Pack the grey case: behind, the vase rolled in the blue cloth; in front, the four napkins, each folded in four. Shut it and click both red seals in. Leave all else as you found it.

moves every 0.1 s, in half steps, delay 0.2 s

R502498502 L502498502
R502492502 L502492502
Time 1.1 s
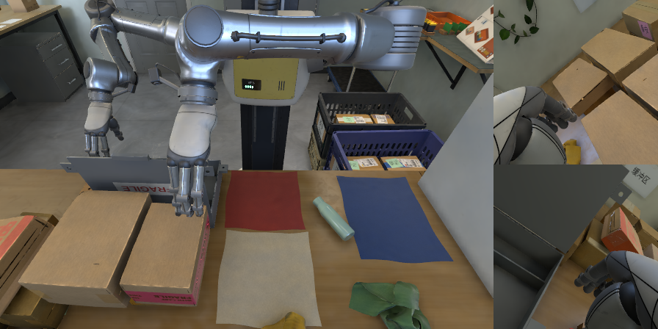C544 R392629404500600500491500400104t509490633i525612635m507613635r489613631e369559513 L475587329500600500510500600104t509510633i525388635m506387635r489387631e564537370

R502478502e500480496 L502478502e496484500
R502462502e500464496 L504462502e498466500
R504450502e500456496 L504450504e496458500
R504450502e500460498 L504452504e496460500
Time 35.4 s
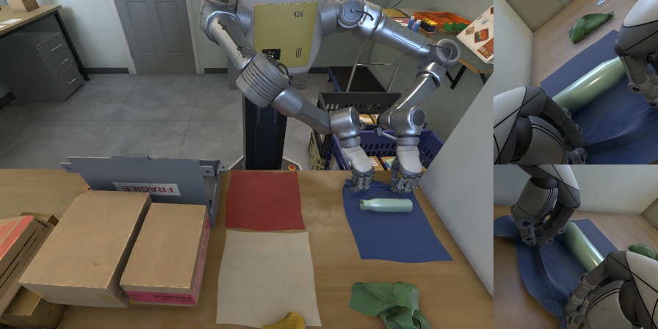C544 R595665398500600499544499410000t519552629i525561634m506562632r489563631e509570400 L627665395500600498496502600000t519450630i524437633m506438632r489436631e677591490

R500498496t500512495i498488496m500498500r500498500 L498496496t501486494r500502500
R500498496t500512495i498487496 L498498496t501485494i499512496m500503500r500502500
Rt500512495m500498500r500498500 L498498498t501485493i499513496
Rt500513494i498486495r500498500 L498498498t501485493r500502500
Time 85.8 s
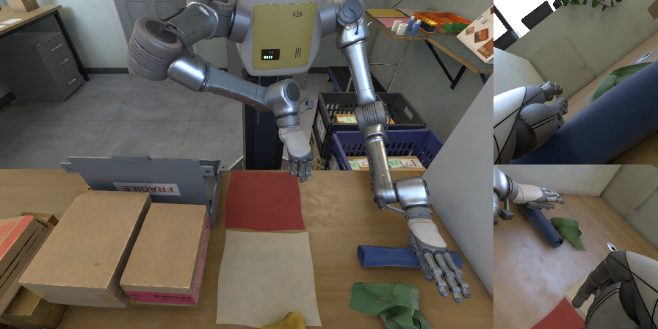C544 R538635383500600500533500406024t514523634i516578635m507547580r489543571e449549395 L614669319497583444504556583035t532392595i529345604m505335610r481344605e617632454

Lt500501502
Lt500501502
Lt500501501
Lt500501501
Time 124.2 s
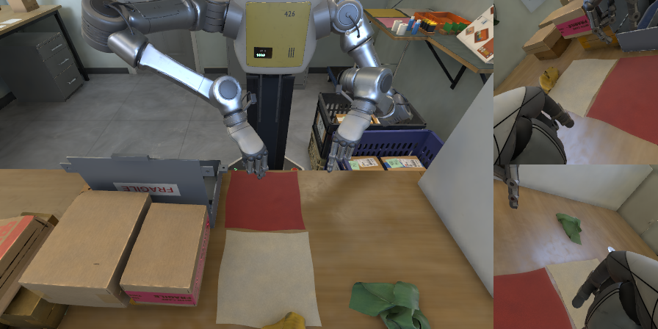C544 R508631379500600500559500419024t514523634i516578635m507547580r489543571e415546421 L566631394500600500556500583064t510504635i517396637m507453579r489456571e636630462

R550532474498494500500t500501500i500499500e550524470 L458534526500512500500t501492500i499505500r499500500
R548532476498492498500t500506499i500495499m500500498r500501499e546532476 L460532526498512500500t501495500i500507500
R544532478498492498500t500501500i500499500m499500500r500501500e542534480 L462530524498512502500t501494500i500510500e482520514
R540530478498494498500t500499500i500501500m500500501e542530482 L462532522500512502500t501493500i500510500e482512518
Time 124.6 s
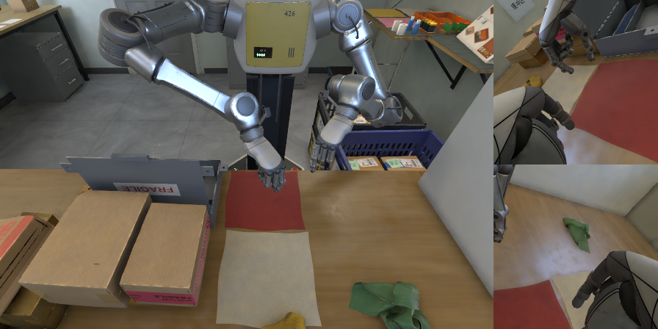C544 R519638372500600500563500422023t514524634i517578635m507547580r489543571e426552415 L557638400500600499564501577054t511496634i516399636m507453580r489456571e632635464

R538530480498494498500m500500501r500500501 L464532522500512500500t502491500i500510500
R534534484498494498500 L468534522500512500500t501495500i500504500
R532532482498494498500 L470530520500510500500t500494500i500506500m500500499r500500499
R532530482 L470532520t500501500i500501500m500501500r501500500
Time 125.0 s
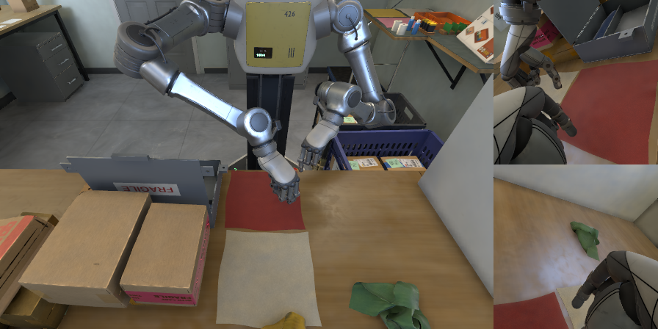C544 R528646367501600500567499426022t514524634i517578635m507547580r489544571e435558411 L549645405499600499570501571039t512488634i516412636m507453580r489456571e629638468

R530530484 L468532520t500499500i500504500m500500501
R528532486 L470530520t501496500i500506500m500500501
R522532488 L476530516t501492500
R516530492 L482532512t500499500i500503499
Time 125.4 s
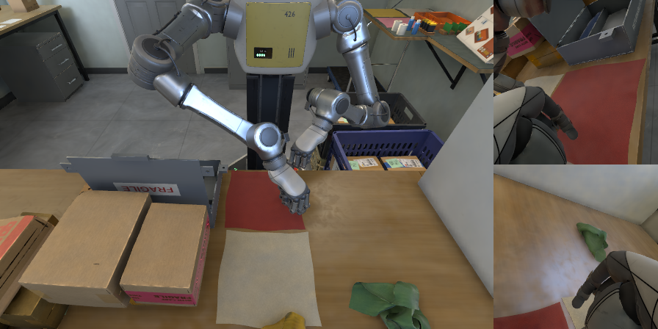C544 R535653363501600499569498427022t514524634i517578635m507547580r489544572e442565409 L543653408499600499573501569035t513486634i516416636m507453580r490456571e625642471

R508528496 L490530508t500494499i501510498m500500498r499500499
R502526500 L496526504t500501500i500502500m500500499r499500500
R500522502 L500520502t500498500
R500514502 L500516502t500499500i500499500m500500501
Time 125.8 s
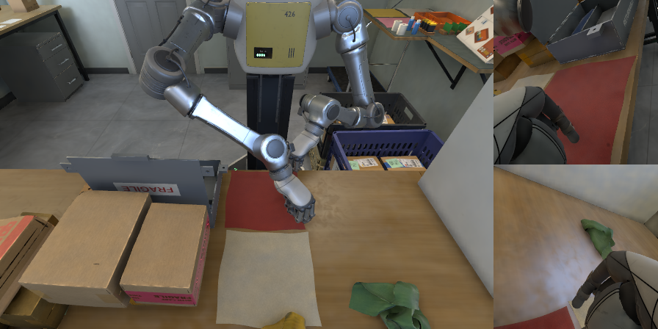C544 R538660361502600499568498427022t514524634i517578635m507547580r489544572e446571409 L540660411499600499573501569024t514479634i517425635m507453579r489456571e623644475

R498506502 L500510502t501489499i501510498m500500499r500500498
R498502502 Lt500498500i499499500m500500501r501500500
Lt500496500i500501500m500500501
Lt499503501i499494501
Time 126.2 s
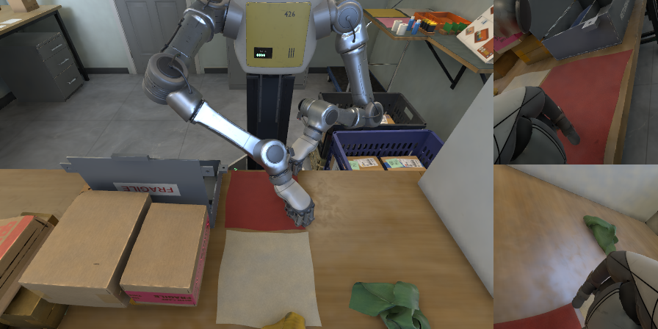C544 R538663361502600499568498427022t514524634i517578635m507547580r489544572e446573410 L540663411499600499573501569017t515474634i517428634m507453579r489456570e624644477

Lr500500501
R500502502e508498498 L498502502
R500512502 L498512502
R500516502 L500516502
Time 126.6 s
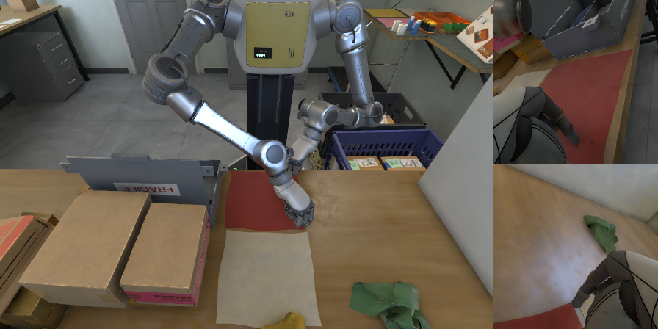C544 R538663361502600499568498427022t514524634i517578635m507547580r489544572e446573409 L540663411499600499573501569022t514476634i516422635m507453580r490456571e624644477

hold
R498502502
Rt500500501
hold
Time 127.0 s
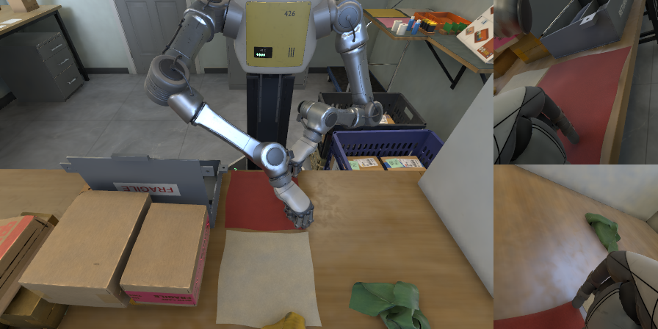C544 R538665361502600499568498427022t514524634i517578635m507547580r489544572e447574410 L540665411499600499573501569022t514476634i516422635m507453580r490456572e624644478

R498502502t500502500i499499500 Lt500498500i500501500
R498502504t500503500i500498500r500500499 L498502500t501493499i501505499m500500499r500500499
R496502504t501507499i501494500m500500497r500500497 L496502498t501489498i501509498m500500496r500500497
R496502504t501511498i501490498m500500496r500500497 L496502498t501487497i501510498
R496502504t501509498r500500497 L496502498t500493498i500505499m500500496r500500497
R496502506t500508498i500493498m500500497r500500497 L496500498t500495499i500505499m500500497r500500497
